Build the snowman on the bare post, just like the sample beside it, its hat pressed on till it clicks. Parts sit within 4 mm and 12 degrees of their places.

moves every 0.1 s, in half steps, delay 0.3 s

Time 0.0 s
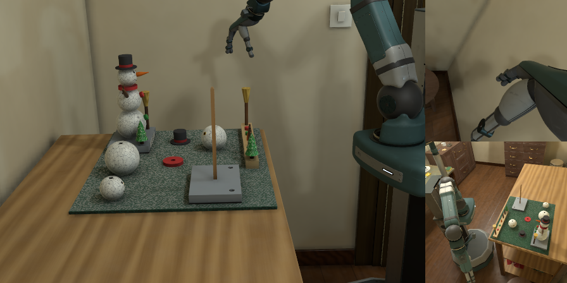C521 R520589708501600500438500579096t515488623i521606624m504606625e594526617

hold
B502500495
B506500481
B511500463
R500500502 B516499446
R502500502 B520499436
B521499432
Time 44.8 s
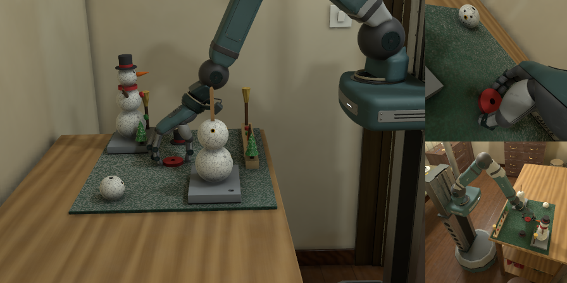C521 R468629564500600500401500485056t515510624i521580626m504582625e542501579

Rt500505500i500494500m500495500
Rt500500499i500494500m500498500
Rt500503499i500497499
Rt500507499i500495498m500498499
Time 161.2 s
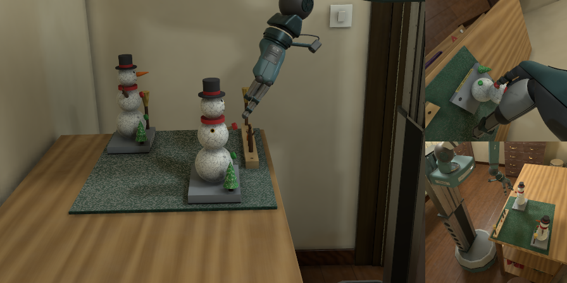C521 R516586538462588530468518407064t515492624i515599626m507544575e541445549

R493498505471554482500
R491498504468556484500
R493500505468556484500
R493500505469556482500
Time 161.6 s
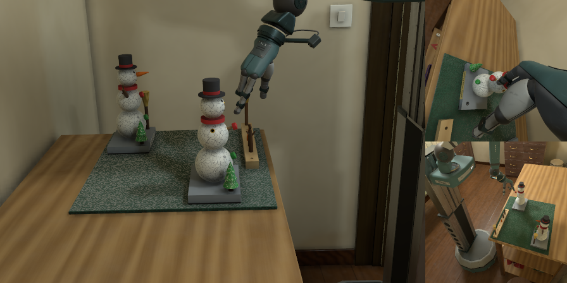C521 R516586539486597521435507424064t515492624i515599626m507544575e540444552

R489500504469556482500
R484502501468556484500
R476504500470556484500
R466506498471556482500
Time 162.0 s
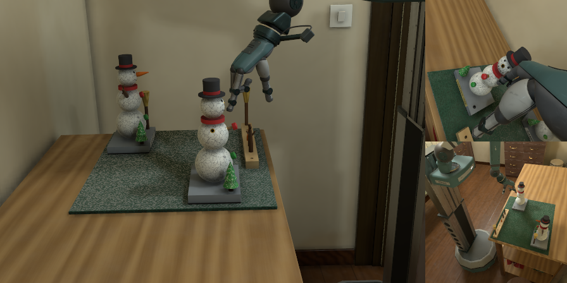C521 R515586539503600502411503454064t515492624i515599626m507544575e538444555

R460506497471556482500
R456506496470556484500
R454508496470556484500
R454508494470556484500
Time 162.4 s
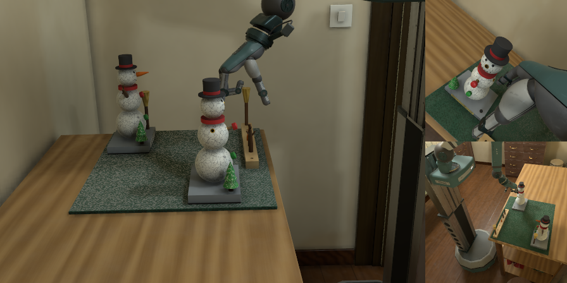C521 R510587538511597477401509491064t515492624i515599626m507544575e536446557

R454508494470556484500
R464506495476544487500
R482504501487524494500
hold
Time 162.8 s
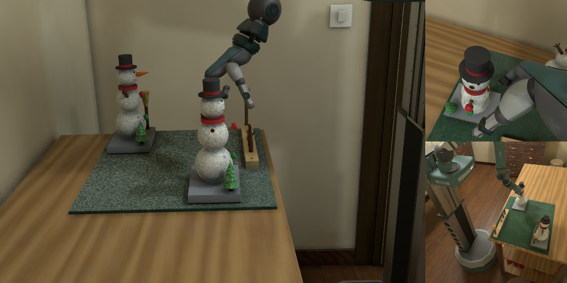C521 R501588535508588453406523526064t515492624i515599626m507544575e533449559

hold
hold
R500516490500496500500
R502534478500494500500
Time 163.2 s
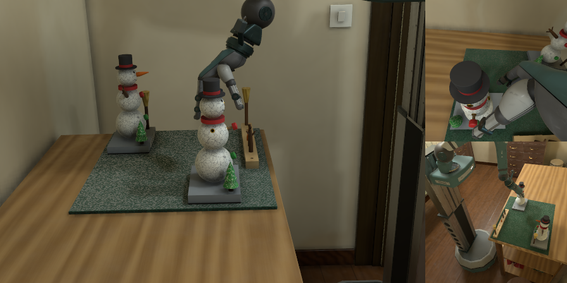C521 R497589535504583445413530538064t515492624i515599626m507544575e532450559

R503544472500494500500
R503540474500494500500
R503526484
hold
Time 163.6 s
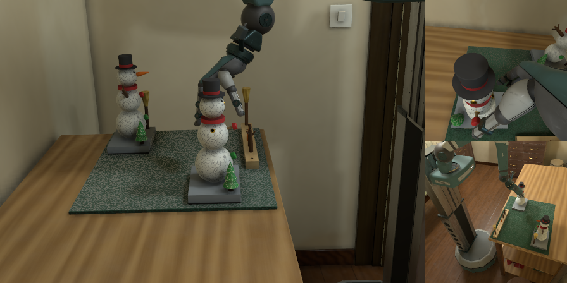C521 R498593532505584445412529536064t515492624i515599626m507544575e531453557

hold
hold
hold
hold
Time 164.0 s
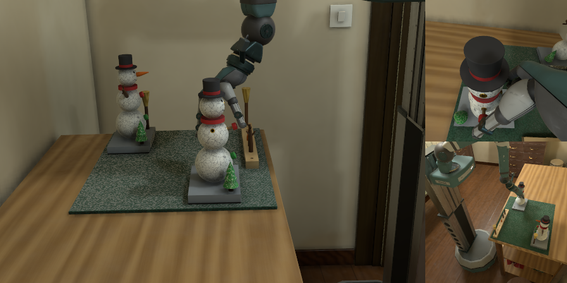C521 R498597529507584446411529534064t515492624i515599626m507544575e530459555

R500498498
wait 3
Rt500504500i499498500
hold
Rt500504500
Rt500504500i500505499
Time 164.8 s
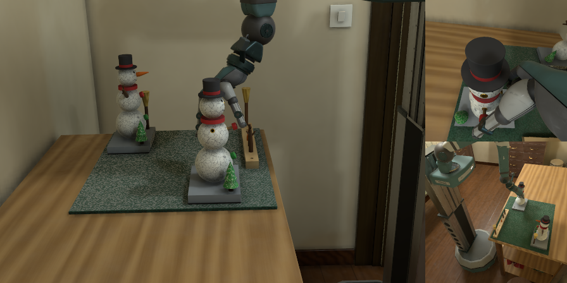C521 R498597529507584445411530534064t515492624i515599626m507544575e530459554

R500500500t500504500i500507498
Rt500502500i500503499
Rt501514501i501489502m500500498
Rt501528500i501474502m500500497
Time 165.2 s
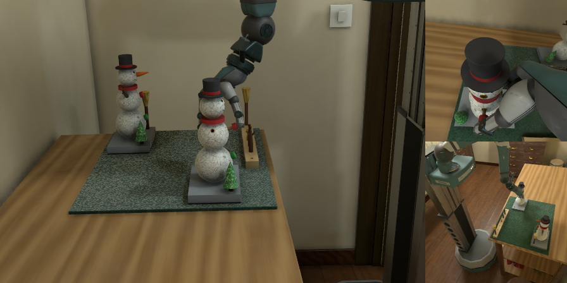C521 R498597529507584445411530534058t515497625i515595627m507544575e530459554

Rt502540497i502464500m500500497
Ri502467499m500500497
Rt503538495i503468498m500500497
Rm500500497
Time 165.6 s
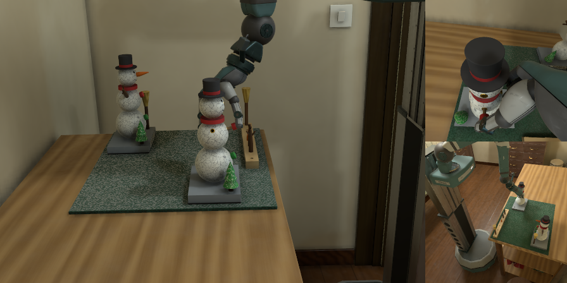C521 R498597529507584445411530534051t515502625i515592627m507544573e530459555

Rm500500497
Rt501532494i503464495m500500497
Rt501532493i503462493m500500497
Rt501532493m500500497
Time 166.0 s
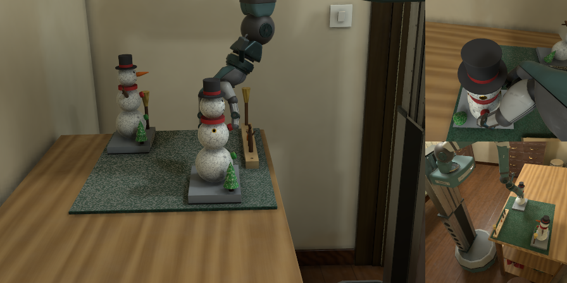C521 R498597529506584445411529535042t516510625i515589628m507544569e530459555

Rm500500497
Rt501533493m500501498
Rm500501498
hold
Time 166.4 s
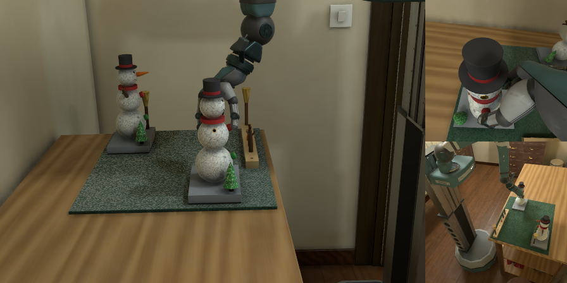C521 R498597529507584445411530535041t516511625i514589627m507544565e530459555

hold
hold
hold
hold
Rt500532493
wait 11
Rt500532494
hold
hold
hold
hold
hold
hold
hold
Rt499532493
hold
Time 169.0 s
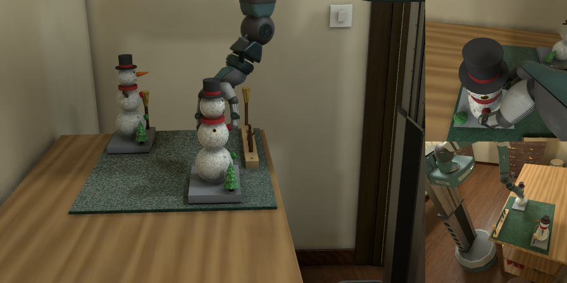C521 R498597529507584445411530535041t515511625i514589626m507545563e530459555

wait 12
Rt499518498i503479499
Rt500502500i500498500
Rt500498500i500502500
Rt500496500i500503501
Rt500487500i500508500m500499502
Rt500486499i501510498m500499506
Rt500490499i501506498m500500507
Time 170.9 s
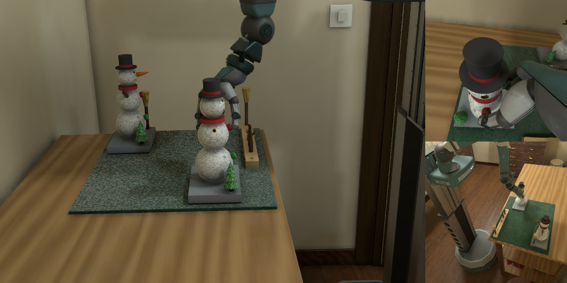C521 R498597529507584445411530535045t515509625i514592626m507545563e530459555

Rt500497500i501501500m500500506
Ri500498500m500500506
Ri500499499
hold
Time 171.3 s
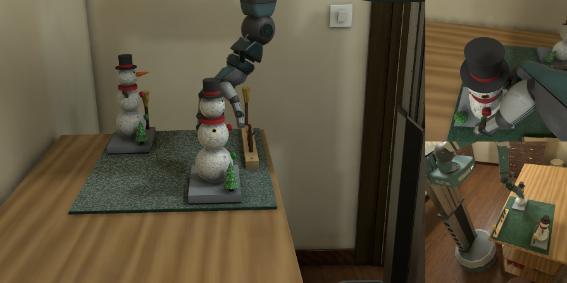C521 R498597529507584445411530534061t515496624i515598626m507544569e530459554

hold
hold
hold
R498472520500504500500t500510500i500488501
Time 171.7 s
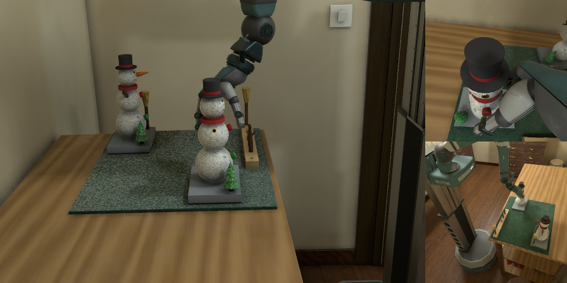C521 R498597529507584445411530534059t515496625i515597625m507544574e530459554

R500452543504504503500t500511500i500487501
R516468578515490509500t500510500i500488500
R536508602526474513500t500509499i500491499
R544530614534468514500t500509500i500490500
R544534616536468515500t500510500i500488500
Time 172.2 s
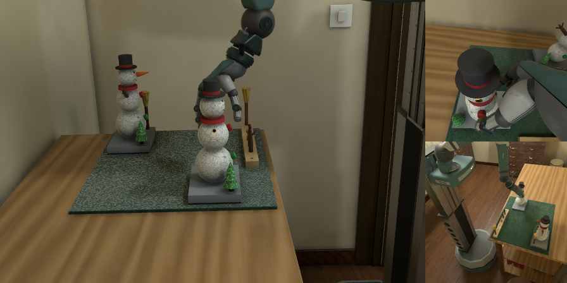C521 R498592533505584446411529536047t515504625i515588626m507544574e531454558

R543532618538468515500t500510500i500488500
R543532618540470516500t500509500i500494500
R543536618542470516500t500509500i500495500
R542542614544470514500t501502499i501494499
